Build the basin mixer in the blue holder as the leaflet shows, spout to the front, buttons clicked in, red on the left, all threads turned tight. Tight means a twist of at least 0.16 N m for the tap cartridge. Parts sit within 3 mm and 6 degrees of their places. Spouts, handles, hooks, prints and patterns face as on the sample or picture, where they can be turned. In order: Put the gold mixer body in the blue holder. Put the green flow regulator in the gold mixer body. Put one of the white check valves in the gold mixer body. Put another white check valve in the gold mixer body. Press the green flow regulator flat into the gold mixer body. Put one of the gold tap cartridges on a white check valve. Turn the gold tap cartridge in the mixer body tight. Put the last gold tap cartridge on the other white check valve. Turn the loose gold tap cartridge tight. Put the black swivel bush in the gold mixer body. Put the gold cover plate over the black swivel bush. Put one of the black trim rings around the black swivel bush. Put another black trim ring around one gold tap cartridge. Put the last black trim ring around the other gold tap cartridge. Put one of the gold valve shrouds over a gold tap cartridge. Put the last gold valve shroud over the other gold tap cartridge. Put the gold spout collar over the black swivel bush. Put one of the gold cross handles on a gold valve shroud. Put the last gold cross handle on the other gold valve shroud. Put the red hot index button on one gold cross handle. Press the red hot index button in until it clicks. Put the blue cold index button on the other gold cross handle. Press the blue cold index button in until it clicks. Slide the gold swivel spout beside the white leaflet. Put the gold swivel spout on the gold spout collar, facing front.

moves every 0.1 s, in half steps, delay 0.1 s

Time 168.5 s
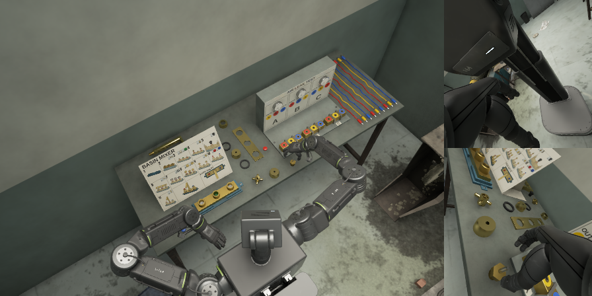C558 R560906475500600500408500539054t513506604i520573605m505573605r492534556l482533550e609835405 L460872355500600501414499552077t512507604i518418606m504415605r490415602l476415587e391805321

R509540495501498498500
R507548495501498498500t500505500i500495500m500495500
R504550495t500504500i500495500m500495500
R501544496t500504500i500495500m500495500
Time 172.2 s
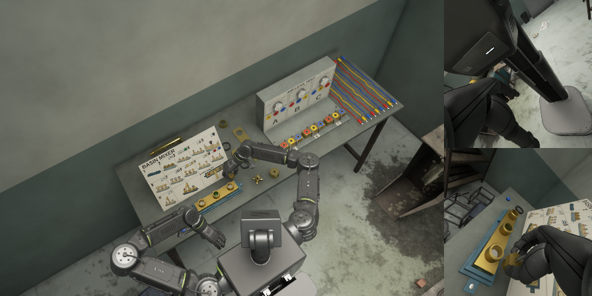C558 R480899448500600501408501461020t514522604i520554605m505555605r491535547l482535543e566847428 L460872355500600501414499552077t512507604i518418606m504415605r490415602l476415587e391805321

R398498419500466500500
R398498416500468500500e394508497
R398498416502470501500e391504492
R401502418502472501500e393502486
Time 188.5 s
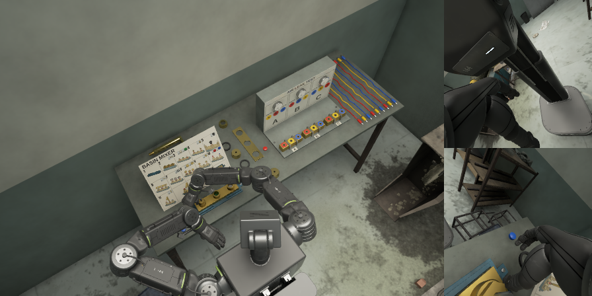C558 R431909409500600500437500422056t509507604i520576605m505576605r492534556l482533550e516855418 L459872355500600501414499552077t512507604i518418606m504415605r490415602l476415587e391805321

R522498543t503497500
R542498534t503498500
R559498519t502499500
R563496507e564500528
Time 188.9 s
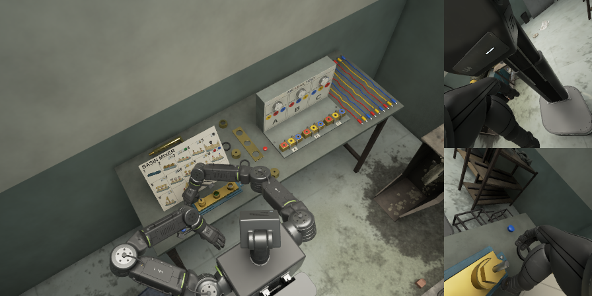C558 R433909416500600500438500422060t511503604i520576605m505576605r492534556l482533550e517855419 L459872355500600501414499552077t512507604i518418606m504415605r490415602l476415587e391805321

R548496500
hold
R510500498
hold
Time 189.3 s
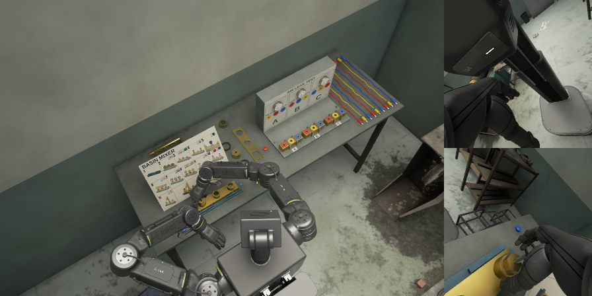C558 R441908417500600500437500422060t512503604i520576605m505576605r492534556l482533550e526855423 L460872355500600501414499552077t512507604i518418606m504415605r490415602l476415587e391805321

hold
R503500480
R504500463500502500500
R499500453
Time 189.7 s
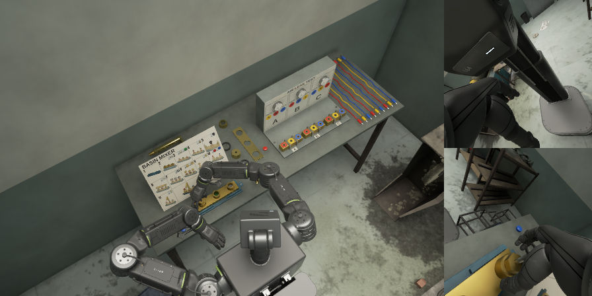C558 R441908417500600500437500422060t512503604i520576605m505576605r492534556l482533550e526855423 L459872355500600501414499552077t512507604i518418606m504415605r490415602l476415587e391805321

R491498457
R486498466500502500500
R484498472
R482498478
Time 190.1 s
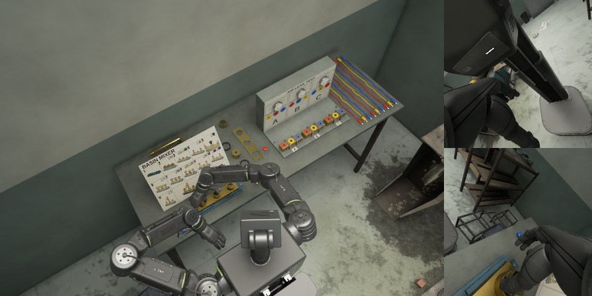C558 R440909410500600500437500423062t513501604i520576605m505576605r492534556l482533550e526856423 L460872355500600501414499552077t512507604i518418606m504415605r490415602l476415587e391805321

R480498484t499504501
R476498491500502500500t498505501
R474498497
R475498506t496505500
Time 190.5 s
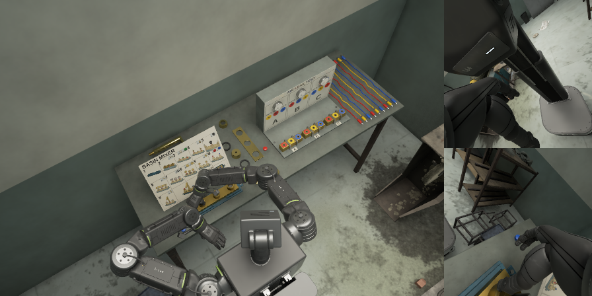C558 R437909407500600500436500423062t516501605i520576605m505576605r492534556l482533550e523856421 L460872355500600501414499552077t512507604i518418606m504415605r490415602l476415587e391805321

R478498511t494503500
R485500519t493501499
R490500522
R499500527t495497499
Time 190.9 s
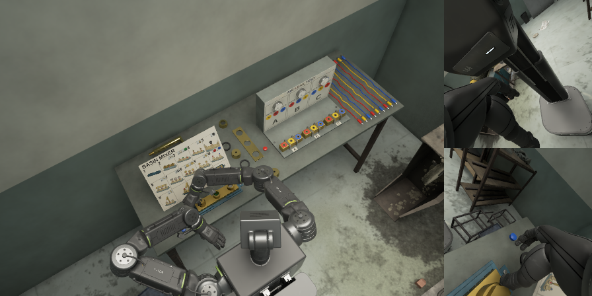C558 R433908408501600500435500424055t514508605i520576605m505576605r492534556l482533550e518856419 L459872355500600501414499552077t512507604i518418606m504415605r490415602l476415587e391805321

R504498527t496494499
R514498524t498493500
R521498519t500492500
R527500514t502491500e520496511
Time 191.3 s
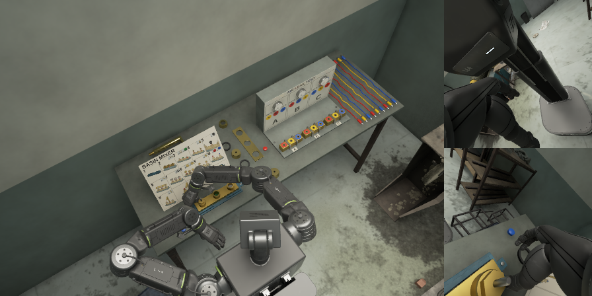C558 R432908412501600500436500423054t509509604i520576605m505576605r492534556l482533550e517855419 L459872355500600501414499552077t512507604i518418606m504415605r490415602l476415587e391805321

R529500508
R531498499t505493499
R530498491t506496500
R527498483t508499500
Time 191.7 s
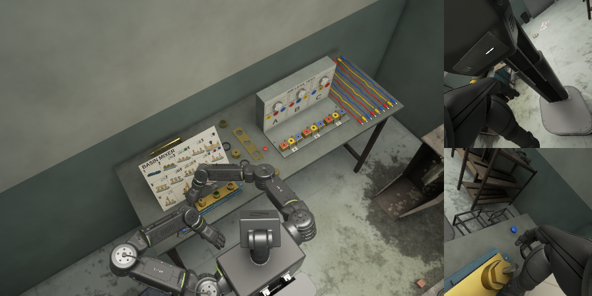C558 R436909415500600500436500423063t507500604i520576605m505576605r492534556l482533550e521855421 L459872355500600501414499552077t512507604i518418606m504415605r490415602l476415587e391804321

R521500481t505501500
R512500476t504503500
R506498474t502504501
R498498473t499504501
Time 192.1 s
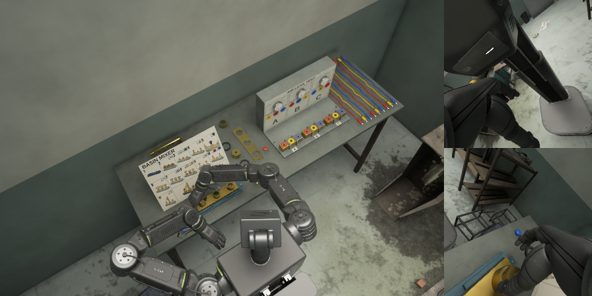C558 R440909412500600500436500424064t515499604i520576605m505576605r492534556l482533550e525855422 L460872355500600501414499552077t512507604i518418606m504415605r490415602l476415587e391805321

R493498474t498503501
R488498470t497503500
R481498469t496505500
R469500478
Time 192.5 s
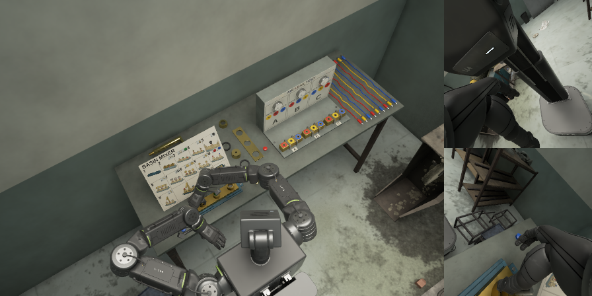C558 R439908407500600500436500424062t514501605i520576605m505576605r492534556l482533550e525856422 L460872355500600501414499552077t512507604i518418606m504415605r490415602l476415587e391805321

R458500492t500501500
R455498515t501499500
R463498534
R483498550
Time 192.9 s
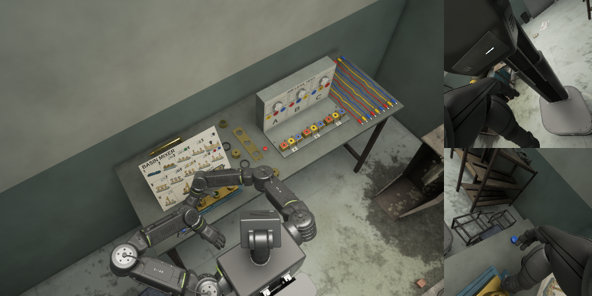C558 R432909406501600500436500423059t512504604i520576605m505576605r492534556l482533550e518856419 L459872355500600501414499552077t512507604i518418606m504415605r490415602l476415587e391804321

R505498555
R530498549e516492512
R546498539e539494521
R562498522
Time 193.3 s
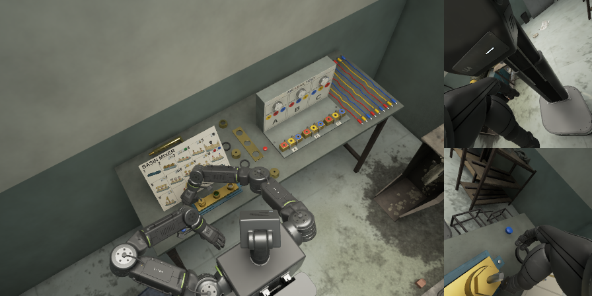C558 R431909414501600499436500423060t513503604i520576605m505576605r492534556l482533550e515855418 L459872355500600501414499552077t512507604i518418606m504415605r490415602l476415587e391805321

R566496507
R550498499
R528498497
hold
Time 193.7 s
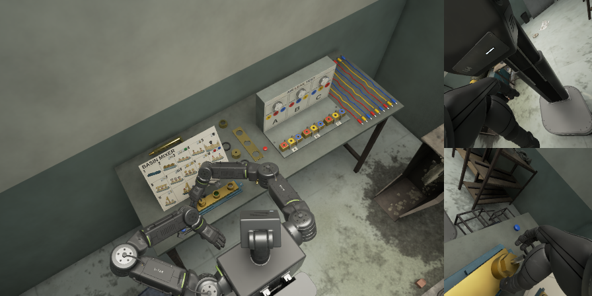C558 R441908417500600500436500424060t513503604i520576605m505576605r492534556l482533550e526855423 L460872355500600501414499552077t512507604i518418606m504415605r490415602l476415587e391805321

hold
hold
R501498498500488500500t500503500i500497500m500497500
R501498498500478503500t500505500i500495500m500495500
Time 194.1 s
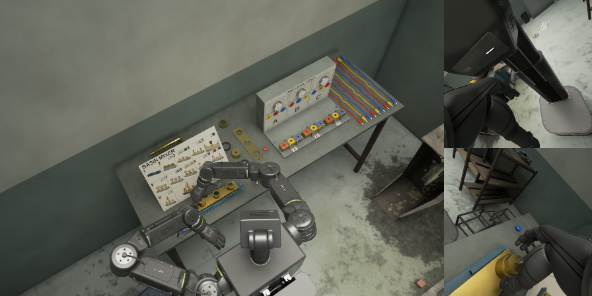C558 R442908417500600500436500423060t513503604i520576605m505576605r492534556l482533550e527855423 L459872355500600501414499552077t512507604i518418606m504415605r490415602l476415587e391805321

R501496498500470503500t500505500i500495500
R501498498502468501500t500505500i500495500m500495500e468486492
R501498498500468500500t500505500i500495500m500495500e462478493
R501498498500468500500t500505500i500495500m500495500
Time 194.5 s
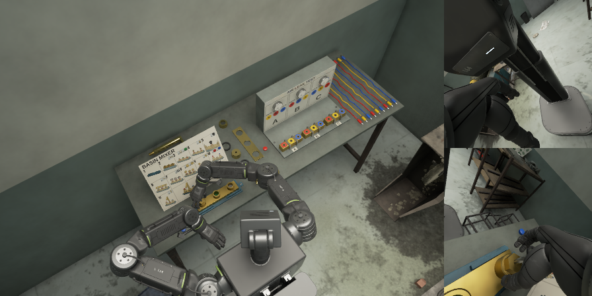C558 R442908417499600500448500415050t513508604i520571605m505571606r492534556l482533550e523854422 L459872355500600501414499552077t512507604i518418606m504415605r490415602l476415587e391805321

R501498498500478500500t500504500i500495500m500495500e472482493
Rt500504500i500495500m500495500
Rt500504500i500495500m500494500
Rt500504500i500495500m500495500
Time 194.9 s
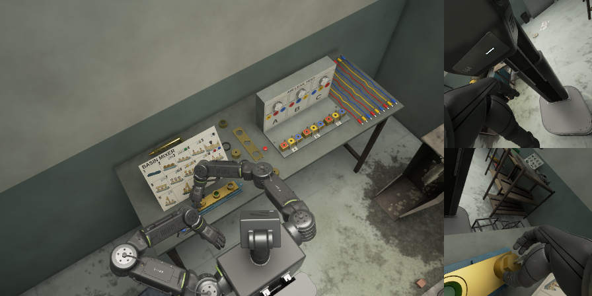C558 R441908417500600500461500408039t513513604i520565605m505564606r492534556l482533550e518851421 L459872355500600501414499552077t512507604i518418606m504415605r490415602l476415587e391805321

Rt500504500i500495500m500494500
Rt500504500i500495500m500494500
Rt500499500i500495500m500494500
Ri500495500m500494500
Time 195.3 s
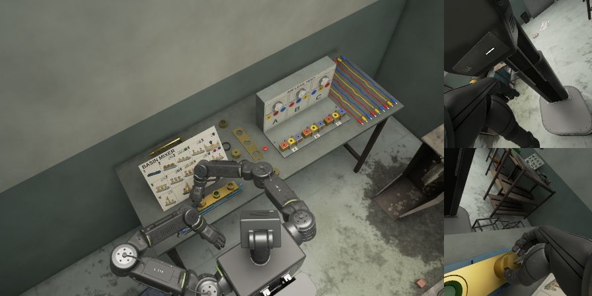C558 R441908417500600500461500408029t513516605i520558605m505557606r492534556l482533550e518851421 L459872355500600501414499552077t512507604i518418606m504415605r490415602l476415587e391805321

Ri500495500m500494500
Ri500495500m500496500
R503498500i500494500m500500499
Rt500503500i500499500m500497499
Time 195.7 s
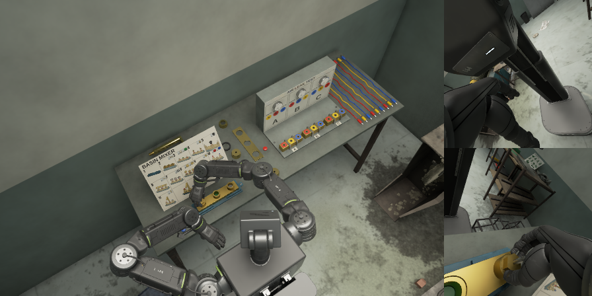C558 R441908417500600500461500408025t513514605i520553606m505552606r492534556l482533550e518851421 L459872355500600501414499552077t512507604i518418606m504415605r490415602l476415587e391805321

Rt501521495i498491496m500489495r500500499l500500499
Rt504538486i497482492m499481491r500500497l500500498
Rt506546475i496476487m499476485
R504498498500502500500t505545476i495477488m497476485l500500498
R504498498500516500500t506546475i494476488m495474484r500500498l501500498
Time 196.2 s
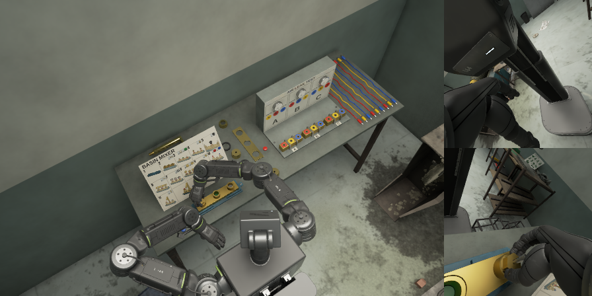C558 R441908417500600500461500408021t513518604i522551605m508551605r492534553l482533548e518851421 L459872355500600501414499552077t512507604i518418606m504415605r490415602l476415587e391805321

R503498500500530500500r500500498
R503498500500542500500r500500498l501500498
R503498500500546500500
R503498500500548500500t509546475r500500498l500500498
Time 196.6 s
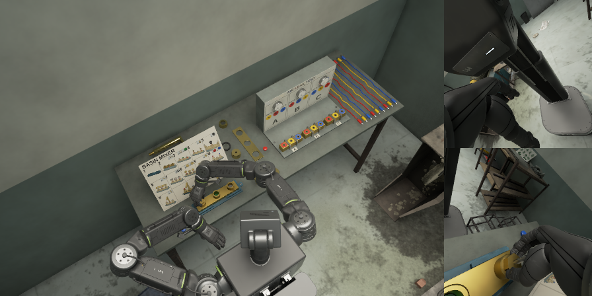C558 R441908417500600500448500414020t511518604i521550605m506552606r492533551l483533546e522851423 L459872355500600501414499552077t512507604i518418606m504415605r490415602l476415587e391805321

R502498501499548502500
R502498501499548502500e534490515
R502498501500548500500t513546474i495478489m497473483r500501498l500501499
R502498501502548501500
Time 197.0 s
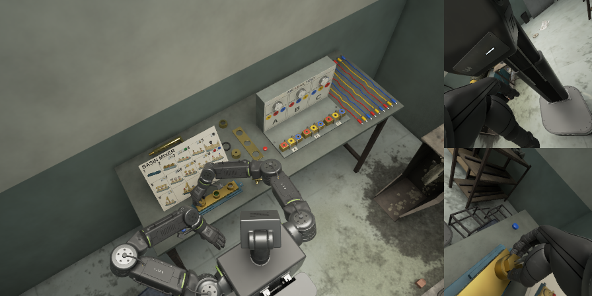C558 R441908417500600500427500432019t507518604i521549605m507552606r492533550l482533544e529851425 L459872355500600501414499552077t512507604i518418606m504415605r490415602l476415587e391805321

R502498501502548501500
R503498502500548500500t516546474m497471482r500501499l500501499
R503498500500548500500
R502498501500548500500
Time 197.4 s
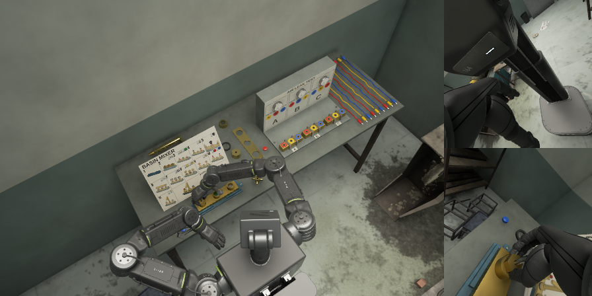C558 R441908417500600500412500452018t505519603i521549605m505553606r492534548l482534544e534849427 L459872355500600501414499552077t512507604i518418606m504415605r490415602l476415587e391805321

R503498500500546500500t519545474m498471481r499501499
R504498501500538500500
R504498498501526498500t521544474i494479489e500488503
R504498498501520498500
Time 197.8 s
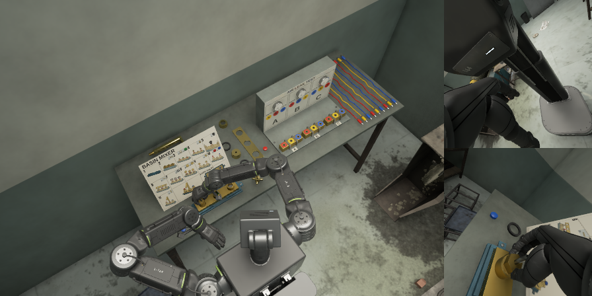C558 R441908418499600499402499480016t503521603i522548605m505552606r491535547l482535543e536847428 L459872355500600501414499552077t512507604i518418606m504415605r490415602l476415587e391805321

R504498498501518498500
R504498498501518498500t522544474i494478488r500501500
R504496498501518498500
R504498498501516498500
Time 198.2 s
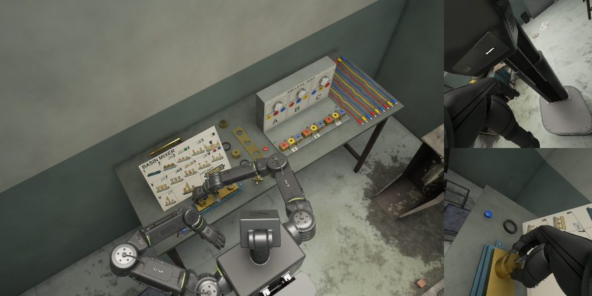C558 R441908418499600500400499490016t504521603i522548605m505552606r491536547l482535543e536846429 L459872355500600501414499552077t512507604i518418606m504415605r490415602l476415587e391805321

R504498498500500500500
hold
hold
Ri495476487m499472481
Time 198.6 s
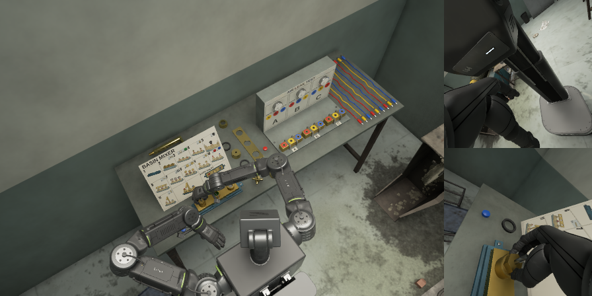C558 R441908418499600499400499493016t504521603i521549605m505551606r491536547l482535543e537846429 L459872355500600501414499552077t512507604i518418606m504415605r490415602l476415587e391805321

hold
R502498497500500500500
hold
R504498498
hold
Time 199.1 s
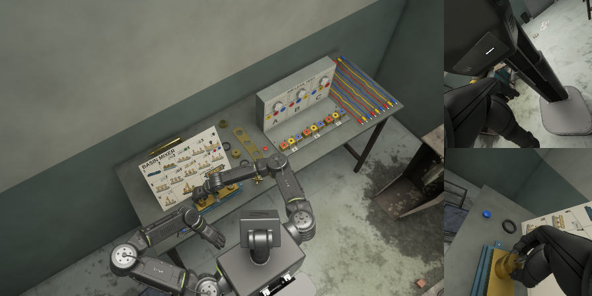C558 R441908418499600499400499491016t503521603i520549605m504551606r491536547l482535543e537846429 L459872355500600501414499552077t512507604i518418606m504415605r490415602l476415587e391805321

hold
Rt515528491i497486494m500483491
Rt501503500i500499500m500498500
Rt500499500i500501500m501501500
Rt501499500i500501500m503502500
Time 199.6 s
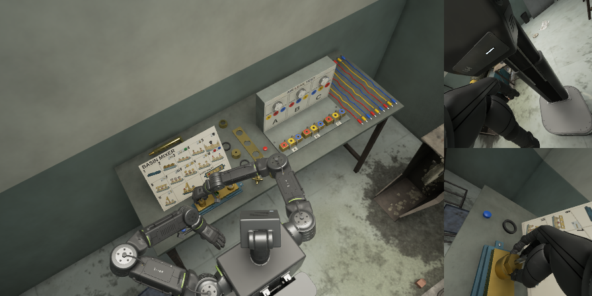C558 R441908418499600499400499491017t503520603i520550605m501550606r491536547l482535543e537846429 L459872355500600501414499552077t512507604i518418606m504415605r490415602l476415587e391805321

Rt501498499i500501499m501502499
Rt501498500i500502500m501502500
Rt505494500i500508499m501509499r500500501l500499501
Rt507492502i500516500m501515499r500500503l500498505
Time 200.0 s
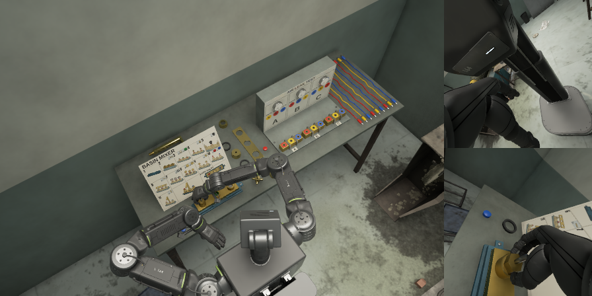C558 R441908418499600499400499492024t503517603i520553605m504555606r491536547l482535543e537846429 L460872355500600501414499552077t512507604i518418606m504415605r490415602l476415587e391805321

Rt507488502i499518500m501518499r500499503l500499504
Rt505486501i500518500m501517500r500498505
Rt503487500i500514500m500514500r500499503l500500501
Rt502492500i500509500m500508500r500500503l500500501
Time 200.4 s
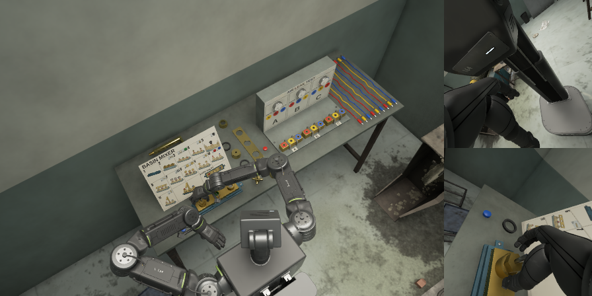C558 R441908418499600499400499492058t511504605i520574605m505575605r491535552l482534547e537846429 L460872355500600501414499552077t512507604i518418606m504415605r490415602l476415587e391805321

Rr500500502l500500501
Rl501500501
Rr500500501l501500501
Rr500500501l500500501
Rl500500501
Rl500500501
R501490498r500499501
R501470498501502498500
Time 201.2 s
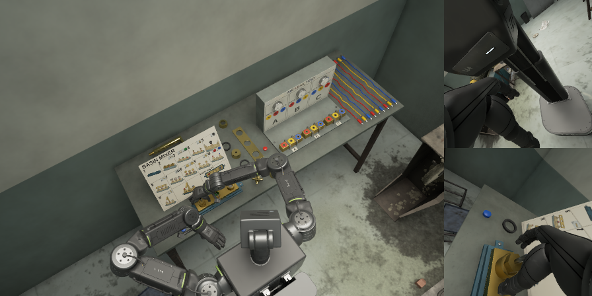C558 R441908418499600499400499492070t512498605i520580605m505580605r492534555l482533549e537846429 L459872355500600501414499552077t512507604i518418606m504415605r490415602l476415587e391805321

R507446501501498498500
R519428505501490498500
R532430508500478500500
R540444511500466500500
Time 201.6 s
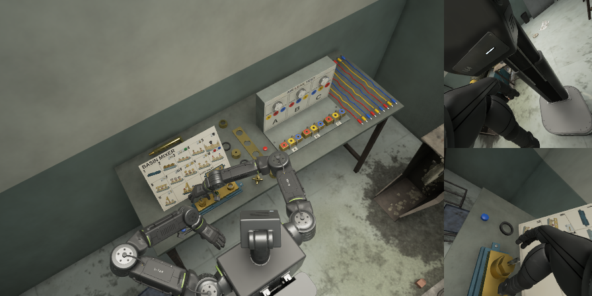C558 R442901418500600500400500491070t512498605i520580605m505580605r492534556l482533549e538842430 L459872355500600501414499552077t512507604i518418606m504415605r490415602l476415587e391805321

R544464512500458500500
R546476513500452500500
R548484513501452498500
R554488515501452498500
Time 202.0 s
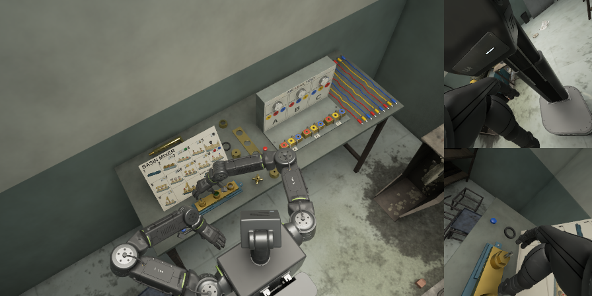C558 R449894420500600500405500469070t512498605i520580605m505580605r492534556l482533549e544839431 L460872355500600501414499552077t512507604i518418606m504415605r490415602l476415587e391805321

R568492521501460498500e540500501
R592494530498474499500e568494501
R602496533e584492498
R594498529e582498494
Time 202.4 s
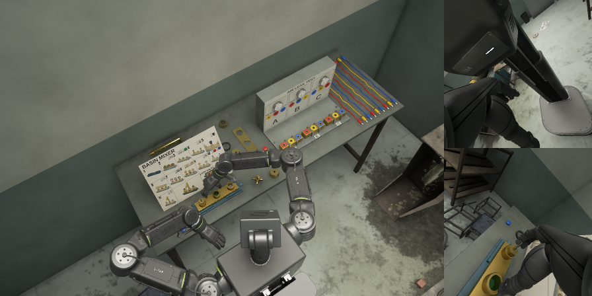C558 R460892424500600501415500447070t512498605i520580605m505580605r492534556l482533549e552839431 L459872355500600501414499552077t512507604i518418606m504415605r490415602l476415587e391805321

R569498519
R538500510
hold
hold
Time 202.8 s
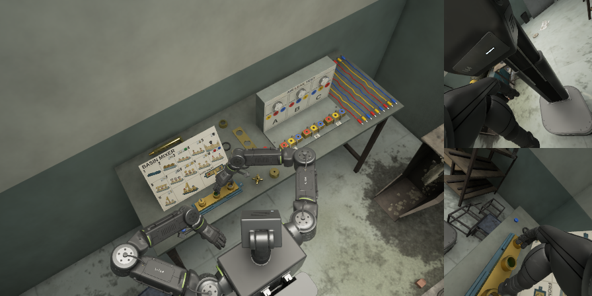C558 R473892428500600500416500446070t512498605i520580605m505580605r492534556l482533549e564839430 L460872355500600501414499552077t512507604i518418606m504415605r490415602l476415587e391805321

hold
hold
hold
hold
R501492498e497494500 L501492498e499494502
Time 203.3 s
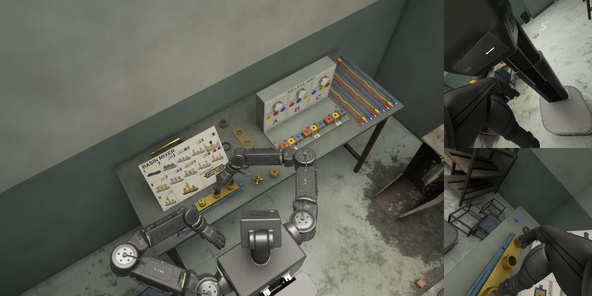C558 R473892429501600500416500446070t512498605i520580605m505580605r492534556l482533549e564839430 L460872355500600501414499552077t512507604i518418606m504415605r490415602l476415587e391805321

R501480498e497480500 L501480498e499482502
R501462498e497464500 L501464498e499466502
R501448496e499452502 L500450497e500452500
R501434496e499444502 L501436496e500444497
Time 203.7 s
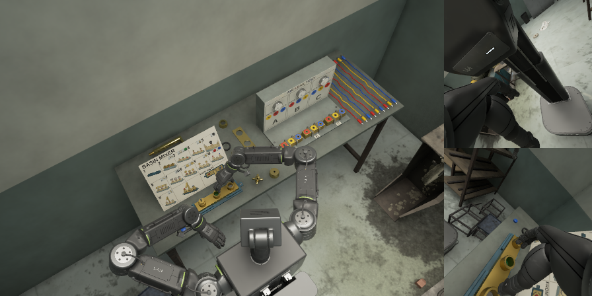C558 R473888429501600500416501446070t512498605i520580605m505580605r492534556l482533549e564836430 L460868355500600501414499552077t512507604i518418606m504415605r490415602l476415587e391802321

R500434497e499442502 L501434496e500442497
R501436498e497444500 L501436498e500444500
R501444498e497446500 L501444498e500446503
R501444498e497446500 L501444498e500446503
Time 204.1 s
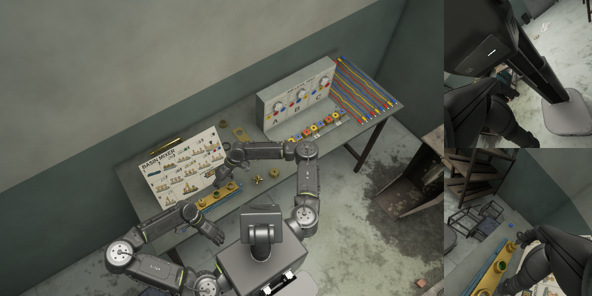C558 R473877428500600500416501446070t512498605i520580605m505580605r492534556l482533549e564826431 L460857355500600501414499552077t512507604i518418606m504415605r490415602l476415587e391792320

R501444498e497444500 L501444498e502446501
R501446498e497448500 L501446498e500448500
R501450498e497452500 L501450498e500452503
R500450497e497452500 L500450497e500452503
